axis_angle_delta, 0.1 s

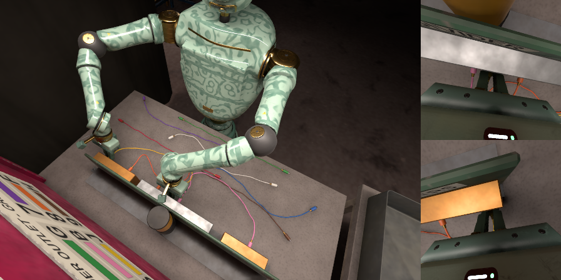R 572 -260 58, 27 0 -96, 0 -100 0, 11. L 575 82 60, 24 0 -97, 0 -100 0, 11. Base. Camera 691 297 842, -47 -23 -85, -50 86 4

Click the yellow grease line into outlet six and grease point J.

right position: -0.4 0.0 -0.1; rotation: 0.03 1.00 -0.03 0.5; gripper: 2.4
left position: -0.4 -0.1 -0.1; rotation: -0.09 0.99 -0.05 0.6; gripper: 2.4
base: 0.0 0.0 0.0
